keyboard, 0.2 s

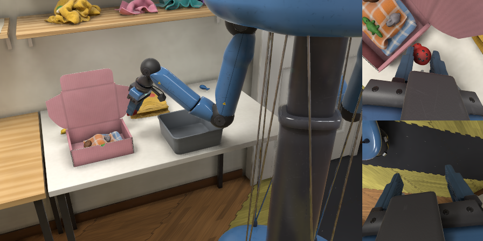R 669 841 1523, 0 100 0, 18 0 98, 81. L -217 662 1319, -40 88 24, 50 -1 87, 33. Base. Camera 1584, -1 48 88, 100 3 0

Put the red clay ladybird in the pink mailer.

L> a37 f5 s19 q4 x2
